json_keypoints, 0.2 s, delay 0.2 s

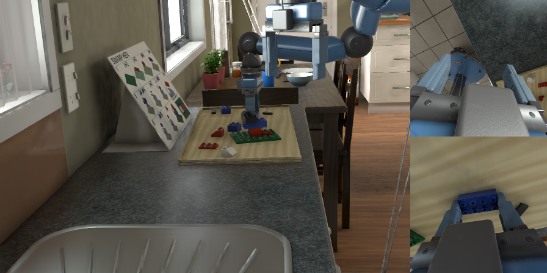R 402 -463 928, 0 0 -100, -63 -78 0, 62. L 687 222 1175, 0 0 -100, 41 -91 0, 94. Base. Camera 1273 1124 1342, -39 -88 -26, -91 42 -6
{"right": {"points": [402.3, -463.0, 1048.0, 428.1, -431.0, 928.0, 376.3, -494.9, 928.0]}, "left": {"points": [686.8, 222.0, 1295.0, 710.0, 170.0, 1175.0, 663.5, 274.1, 1175.1]}, "base": [0.0, 0.0, 0.000]}

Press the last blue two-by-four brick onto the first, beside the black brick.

{"right": {"points": [402.1, -461.9, 1054.6, 424.9, -433.7, 934.6, 379.1, -490.1, 934.6]}, "left": {"points": [686.7, 222.0, 1295.0, 710.0, 170.0, 1175.0, 663.4, 274.1, 1175.1]}, "base": [0.1, 0.0, 0.000]}
